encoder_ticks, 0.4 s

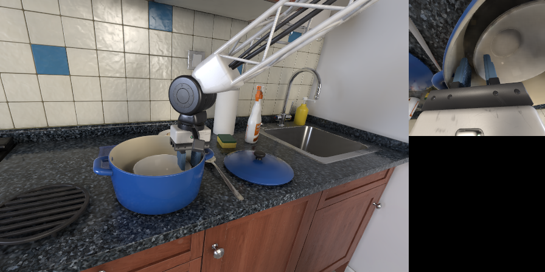R joints 52 20 9 99 2 52 39, 545 -669 77, 3 0 -100, 100 -4 3, 28. Camera 733 -228 338, -43 -83 -35, -90 44 8
2641,2279,2145,3170,2066,2637,2491,28

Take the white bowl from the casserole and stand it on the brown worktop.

2641,2283,2150,3172,2067,2626,2491,28
